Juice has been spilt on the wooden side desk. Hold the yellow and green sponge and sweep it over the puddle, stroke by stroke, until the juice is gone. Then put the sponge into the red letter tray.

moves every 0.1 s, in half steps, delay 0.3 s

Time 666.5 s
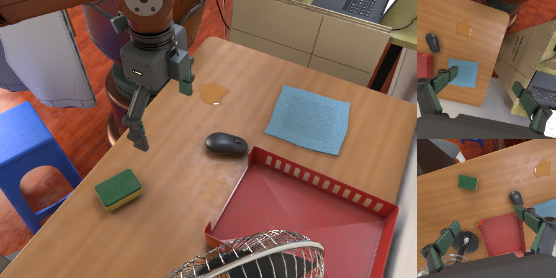C553 R481628358500600500548500588138e396585377 L554616461500600500548500588138e579565546

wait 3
Re501510496
hold
R500498500e503516493
Re503516493
hold
Re503514493
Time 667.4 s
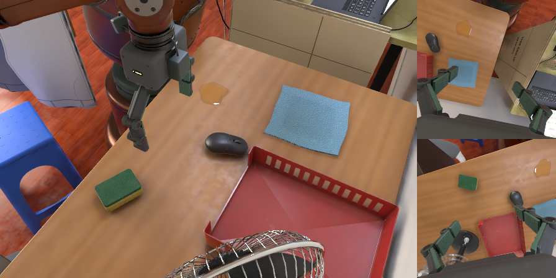C553 R481628358500600500548500588138e397587377 L554616461500600500548500588138e579565546

Re501516494
Re505520491
L500500502
Re505522491
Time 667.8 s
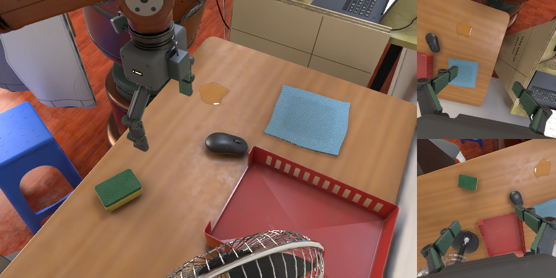C553 R481628358500600500548500588138e397589376 L554616461500600500548500588138e579565546

Re506528489
R498498502e510534486
Re512534486
Re514536486
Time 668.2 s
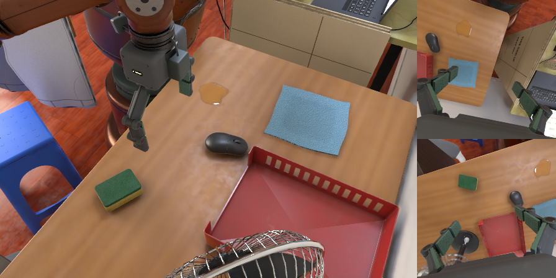C553 R481628358500600500548500588138e398592374 L554616461500600500548500588138e579565546

Re510532488
R500500500
hold
hold
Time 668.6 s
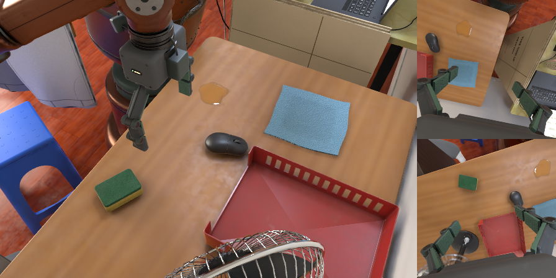C553 R481628358500600500548500588138e400598372 L554616461500600500548500588138e579565546

hold
hold
L498496500
R500500502 L498492502
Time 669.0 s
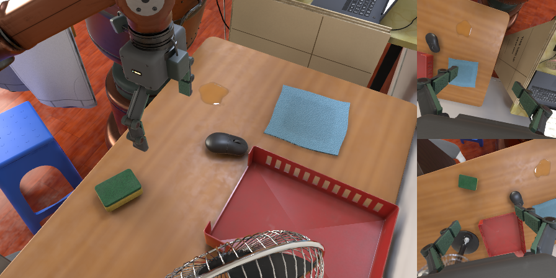C553 R481628358500600500548500588138e400599372 L554616461500600500548500588138e579565546

Re496494501 L498486502e502500498
Re494486503 L498480502e502496498
R500500500e490476504 L498472500e500492498
Re487470506 L498468502e496484499
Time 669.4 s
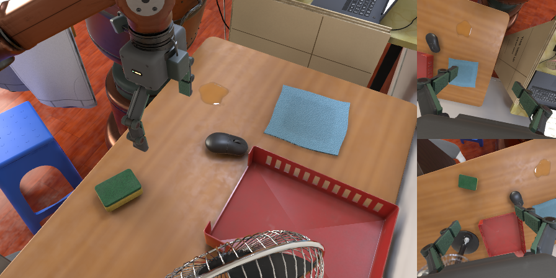C553 R481628358500600500548500588138e400599372 L554615461500600500548500588138e579565546

Re485466506 L498464500e494478499
R500502500e485460508 L498460500e492472499
Re483454509 L498454502e490466502
Re483450509 L500450502e488462502
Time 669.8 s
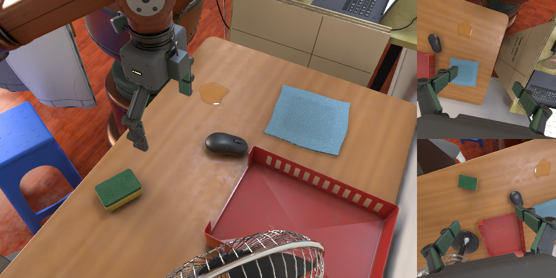C553 R481628358500600500548500588138e398595372 L553611461500600500548500588138e578563545

Re483444509 L500446502e488456502
Re483440509 L500444500e486454502
Re483436511 L500442500e486452502
Re487440508 L500440500e486454500
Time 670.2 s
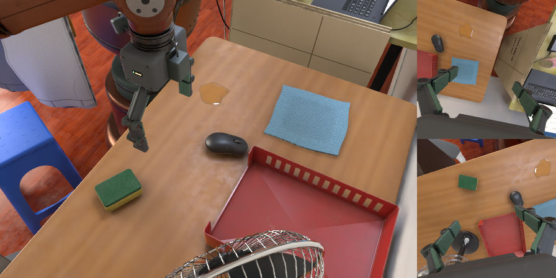C553 R481628358500600500548500588138e396586374 L553603461500600500548500588138e577557546

Re489444508 L500440502e488456500
R500500500e491450506 L500440502e488456500
R498498500e492456503 L500444500e488456500
Re494466501 L500446500e490456500
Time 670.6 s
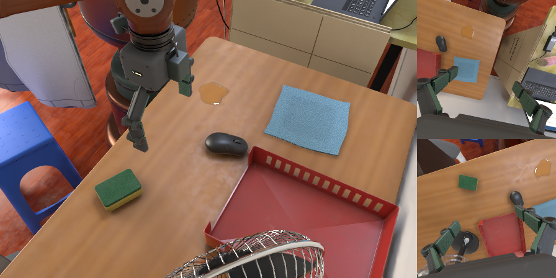C553 R481628358500600500548500588138e394576375 L553593461500600500548500588138e574549546

Re496476499 L500448500e490456500
Re495484497 L500448500e490456500
Re497488496 L500450502e492458501
Re497488496 L500452500e492458501
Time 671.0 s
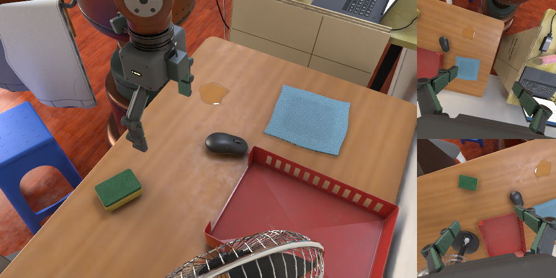C553 R480628358500600500548500588138e393570376 L553584461500600500548500588138e572542545

Re498486498 L500456500e494460501
R500498500e498488498 L500464500e494466501
Re498490500 L502468500e496474499
Re498492500 L502474502e498482498
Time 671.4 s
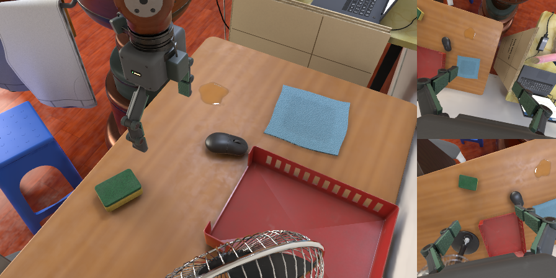C553 R480628358500600500548500588138e392568375 L553577461500600500548500588138e571535545

L502478502
L500484502
Re500496500 Le502500498
hold
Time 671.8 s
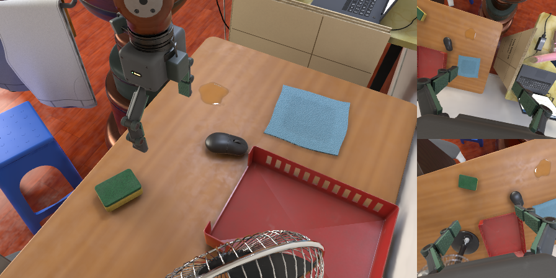C553 R481628358500600500548500588138e392567375 L554572461500600500548500588138e571532545

hold
hold
hold
hold
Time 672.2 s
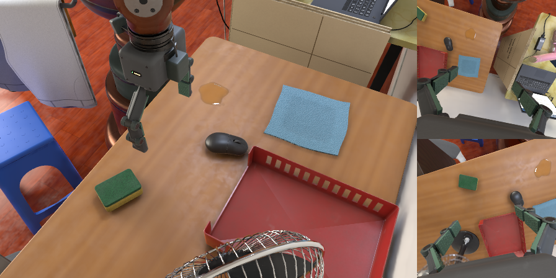C553 R480628358500600500548500588138e392566375 L554571461500600500548500588138e571532545

R492504501500494500460
R482514501500484500460
R467526499500472500460
R455538499500460500460
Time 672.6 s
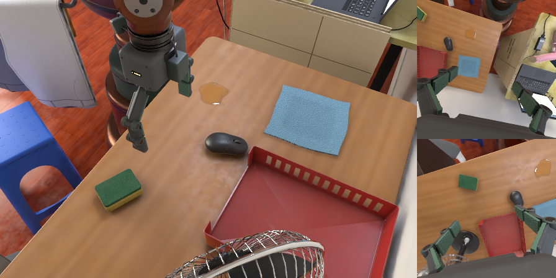C553 R480628358500600500547500588138e392566375 L554571461500600500548500588138e571532545

R441550497500454500461
R433558496498452500500e446480527
R426564495498452500500
R426568495500450500500
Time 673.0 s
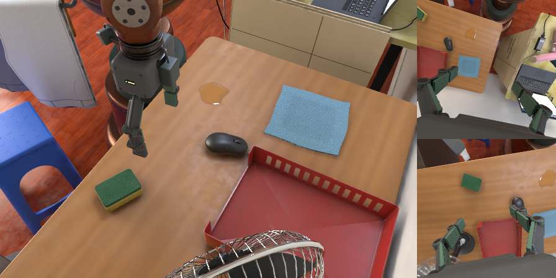C553 R474634358500600500530500595110e387563378 L554571461500600500548500588138e571532545

R426570495500450500500
R426572495500450502500
R431574497500452502500
R437578496500452502500
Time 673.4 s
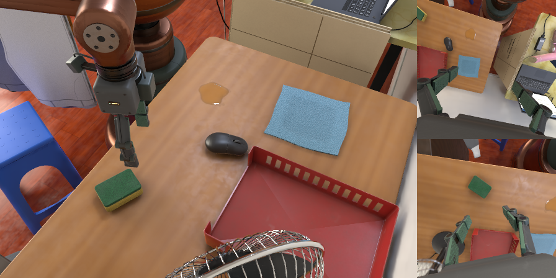C553 R463644357501600500503500600088e377565382 L554571461500600500548500588138e571532545

R447578496498452500500
R455576497498452500500
R467568499498450500500
R480558499500452500500
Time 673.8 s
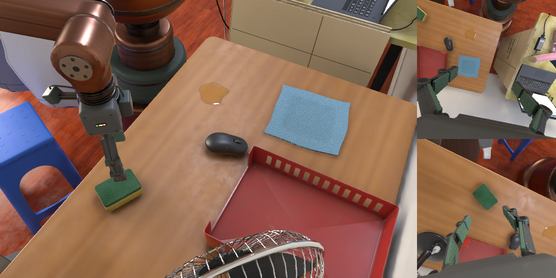C553 R452657356500600500476500597088e370571386 L554571461500600500548500588138e571532545

R490548502500458500500
R494536501500468500500
R498522500500480500500
hold
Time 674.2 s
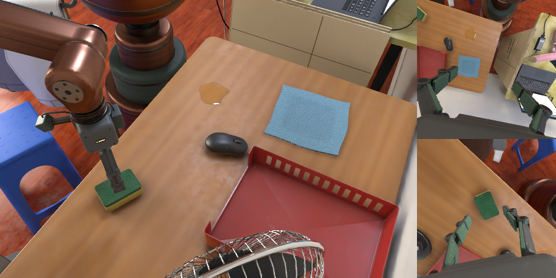C553 R448667356500600500452500588088e368575387 L554571461500600500548500588138e571532545

hold
hold
hold
R500514502
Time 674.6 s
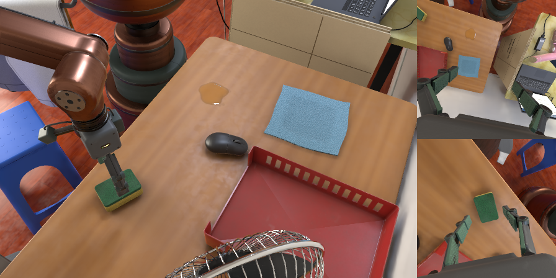C553 R448670355500600500444500583089e369575387 L554571461500600500548500588138e571532545

R500532502498498500500
R500552502 L500500500
R502562502498496500500
R501564504
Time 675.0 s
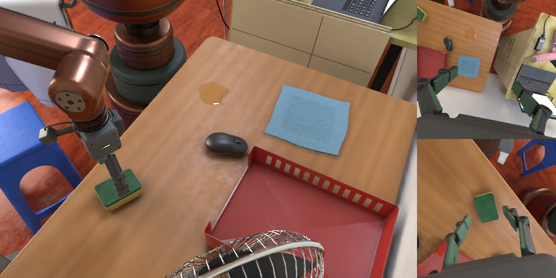C553 R448672356500600500444500583088e369576387 L554571461500600500548500588138e571532545

R503558504
R502544502
R502532502
R500518502
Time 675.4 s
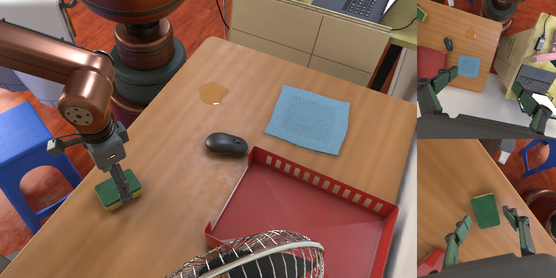C553 R448681356500600500443500582088e370583387 L554571461500600500548500588138e571532545

hold
hold
R500500500500500500460
R500500500500500500460
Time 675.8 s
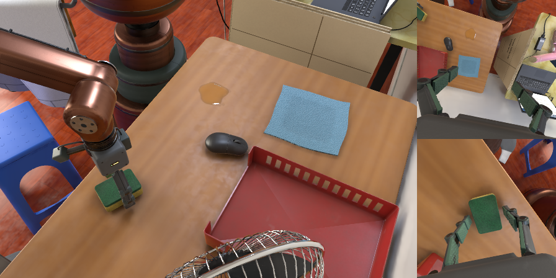C553 R448686356500600500443500582089e371587387 L554571461500600500548500588138e571532545

R500500500500500500460
R500500500500500500462
hold
hold
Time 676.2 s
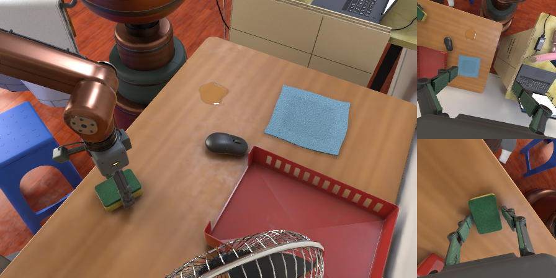C553 R448686356500600500443500582073e371587387 L554571461500600500548500588138e571532545

hold
hold
hold
hold
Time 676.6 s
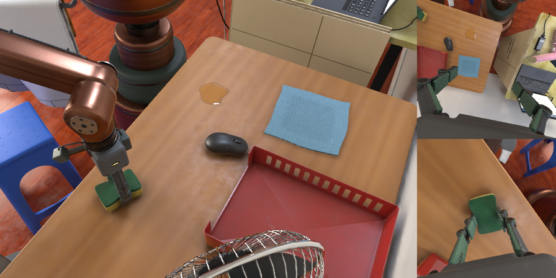C553 R449686356500600500443500582046e371587387 L554571461500600500548500588138e571532545

hold
hold
R498482502
R501458504
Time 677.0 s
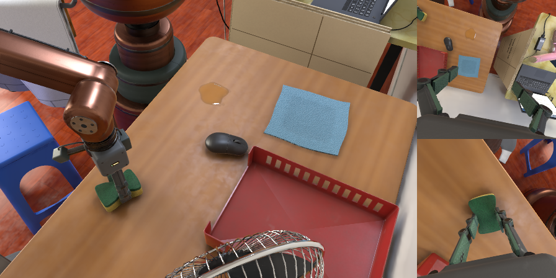C553 R449686356500600500443500582045e371587387 L554571461500600500548500588138e571532545

R508428513500504500500
R520408525500510500500
R541414552500518500500
R559434578500524500500
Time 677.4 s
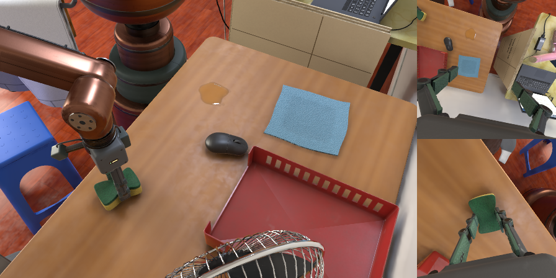C553 R449681356500600500443500582045e370582387 L554571461500600500548500588138e571532545

R572462600502530500500
R582482609500532500500
R585494616502532500500
R587498618502532500500
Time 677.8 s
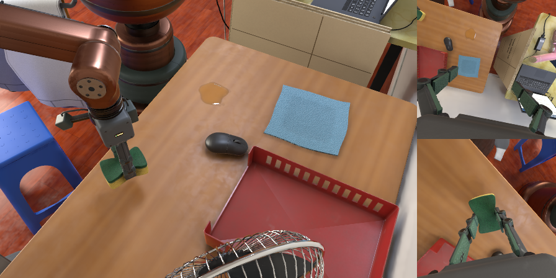C553 R456669367500600499453501588045e372578385 L554571461500600500548500588138e571532545

R587498618502532500500
R587500618500532500500e584612491
R589500618500532498500
R590500619500532498500
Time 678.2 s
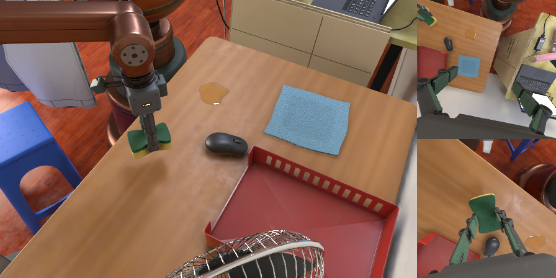C553 R470668385499600499469500595045e381589382 L554571461500600500548500588138e571532545

R589504618502532498500
R585512616502532500500
R574534600502532500500
R559558582502530500500
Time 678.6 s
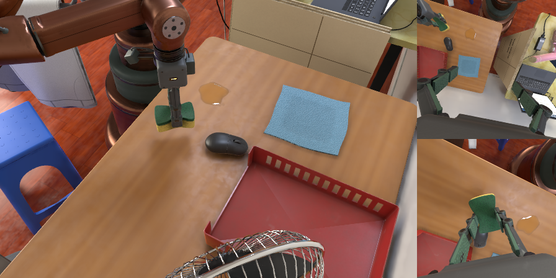C553 R484669404500600499487501599045e397607382 L554571461500600500548500588138e571532545

R539574555502526500500
R521580531502520498500
R508568513500514498500
R501554506
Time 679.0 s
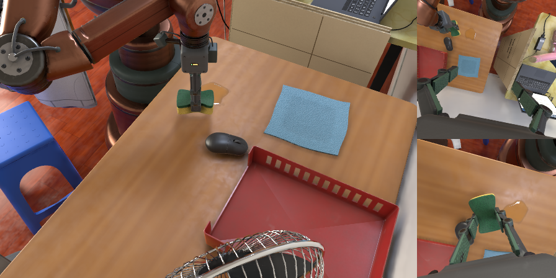C553 R495676418499600500504500600045e412622387 L554571461500600500548500588138e571532545

R500532502
hold
hold
hold
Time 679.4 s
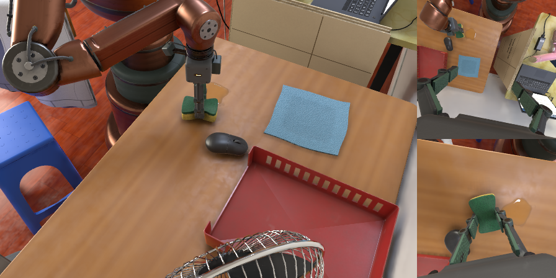C553 R496685420500600500510500600045e411627390 L554571461500600500548500588138e571532545

hold
hold
R500502510
R503502530
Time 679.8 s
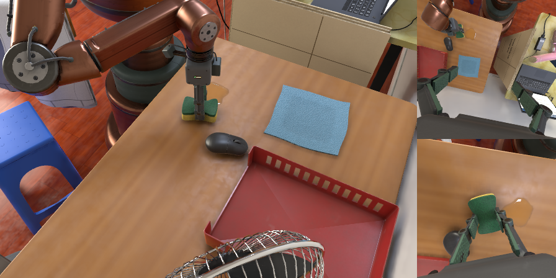C553 R496686420500600500510500600045e411627390 L554571461500600500548500588138e571532545

R504502552
R508502574
R507502586
R508502590
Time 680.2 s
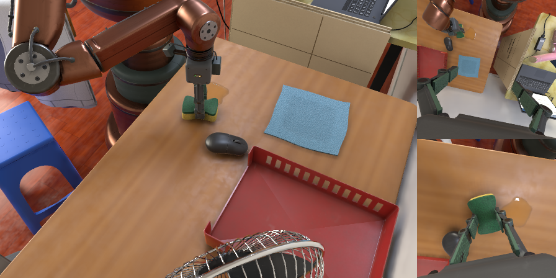C553 R496686422500600500510500599045e413629391 L554571461500600500548500588138e571532545

R508502590
R508502592
R510502590
R510502592
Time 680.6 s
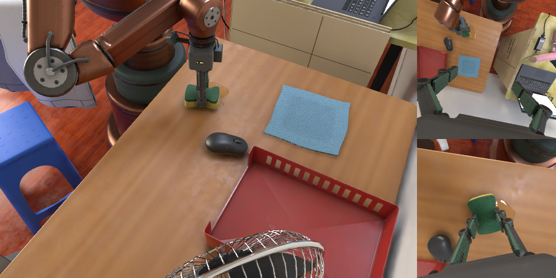C553 R497686436500600500510500599045e419635396 L554571461500600500548500588138e571532545

R521502584
R536502571
R556502548
R570502521
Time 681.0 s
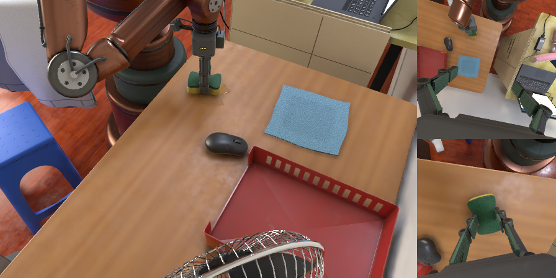C553 R499686449500600500510500599045e426641403 L554571461500600500548500588138e571532545

R569502489
R556502459
R534502436
R514502421
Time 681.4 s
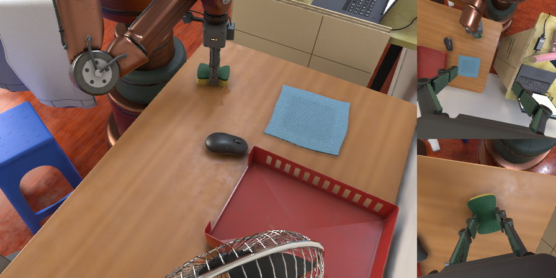C553 R508686454500600500510500600045e437643407 L554571461500600500548500588138e571532545

R500502413
R494502408
R490502408498500500500
R490502408
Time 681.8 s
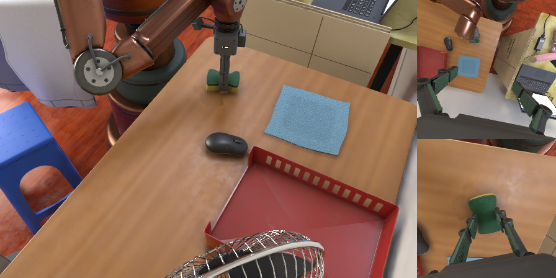C553 R513686444500600501510499600045e436640402 L554571461500600500548500588138e571532545

R490502408
R490502408
R488502413
R490502425
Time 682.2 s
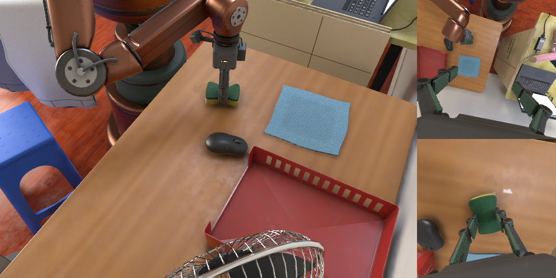C553 R512686431500600501510499600045e430635396 L554571461500600500548500588138e571532545

R491504445
R494504464
hold
hold
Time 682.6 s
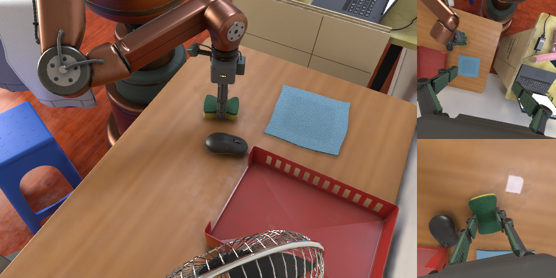C553 R510686419500600500510500600045e425630392 L554571461500600500548500588138e571532545

R497502494
hold
R500496500500500500500
R500482498
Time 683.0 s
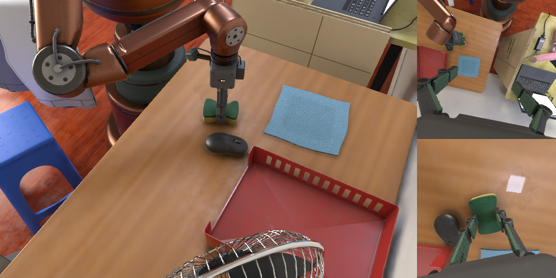C553 R510686417500600500510500600045e425630391 L554571461500600500548500588138e571532545

R499458496e508468476
R500424490498500500500e516426447
R504394485e523396430
R511384464e526374423
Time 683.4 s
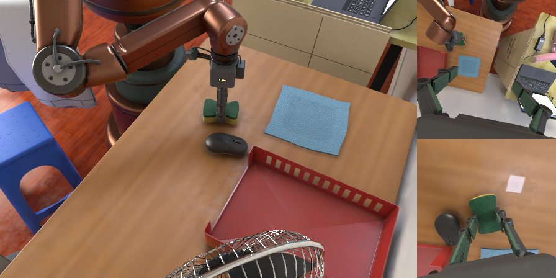C553 R510684417500600501510499600045e425629391 L554571461500600500548500588138e571532545

R520390436e520382436
R531418404e515406453
R540446382
R544474370
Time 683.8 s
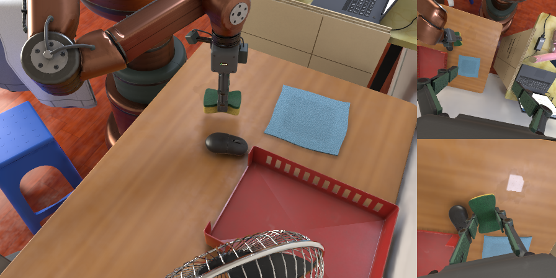C553 R511668412500600499510501600045e428612379 L554571461500600500548500588138e571532545

R545488361
R547494359
R547496359
R547498359
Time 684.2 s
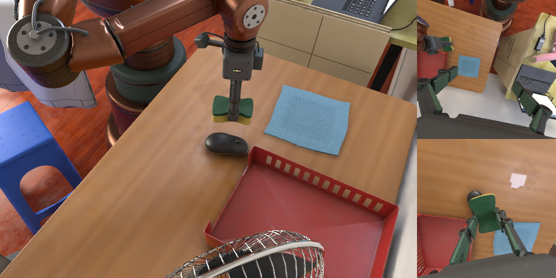C553 R518661392500600500510500600045e431603375 L554571461500600500548500588138e571532545

R547498361
R547500361
R547502361
R545516363
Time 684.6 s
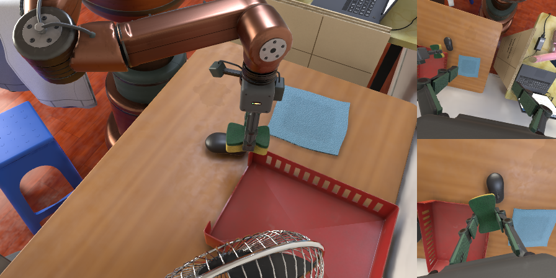C553 R526661370499600501510499600045e437599375 L554571461500600500548500588138e571532545

R543534372
R536564393
R526586421
R515598453
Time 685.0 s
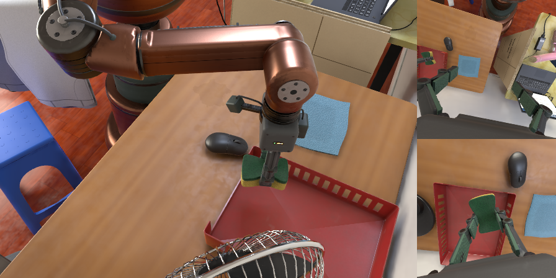C553 R533663348500600501510499600045e449597376 L554571461500600500548500588138e571532545

R506592477
R500576490
R500558498
R500536500
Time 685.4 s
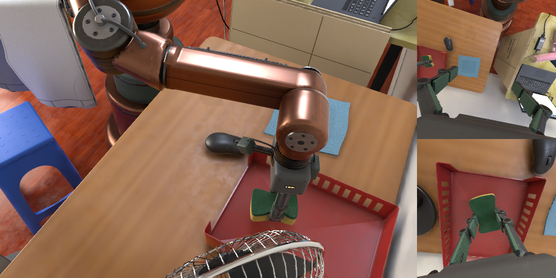C553 R537677338500600501510499600045e459601381 L554571461500600500548500588138e571532545

hold
hold
hold
hold
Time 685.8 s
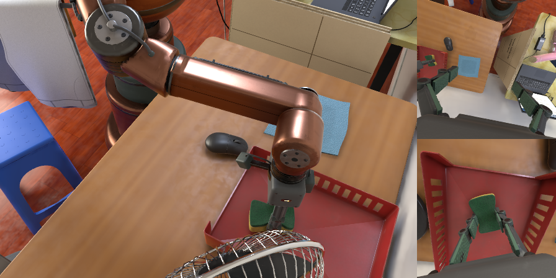C553 R537684337500600500510500600045e461604383 L554571461500600500548500588138e571532545

hold
R500500502500500500540
R500500502500500500540
R500500502500500500540
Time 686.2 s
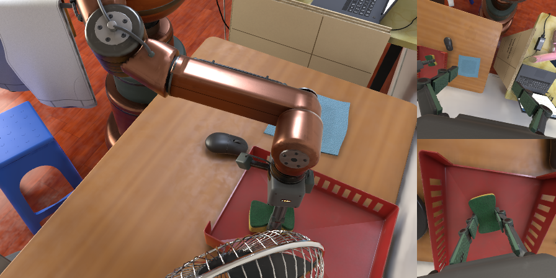C553 R537684337500600500510500600045e461604383 L554571461500600500548500588138e571532545

R500500500500500500536
R500498500
hold
hold
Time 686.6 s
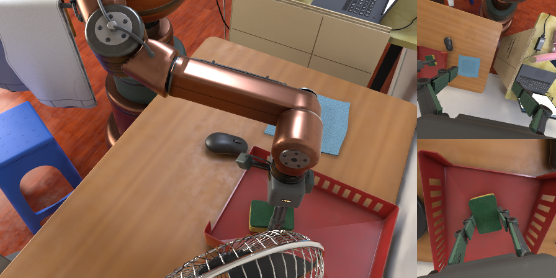C553 R537684338500600500510500600066e461604383 L554571461500600500548500588138e571532545

hold
hold
hold
R500488500
